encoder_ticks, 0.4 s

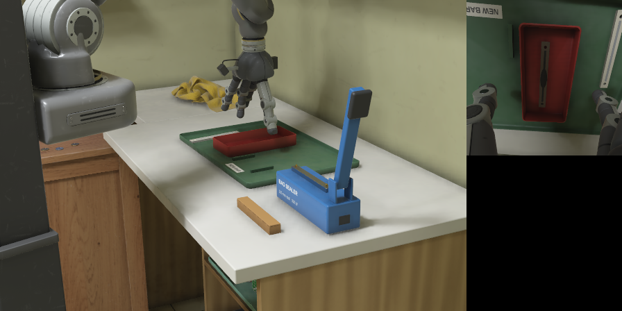R joints -11 48 6 91 -20 48 -70, 638 163 84, 0 0 -100, 20 98 0, 152, tips 0 -87 178, 30 119 162, 0 88 179, -30 119 162. Torso joints 878. Camera -497 -1236 590, 57 76 -32, 79 -61 -3
1919,2597,2119,3086,1823,2589,1251,152,0,-87,178,30,119,162,0,88,179,-30,119,162,878

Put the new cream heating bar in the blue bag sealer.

1916,2599,2123,3084,1826,2591,1255,143,0,-81,176,30,125,156,0,78,178,-30,124,157,878
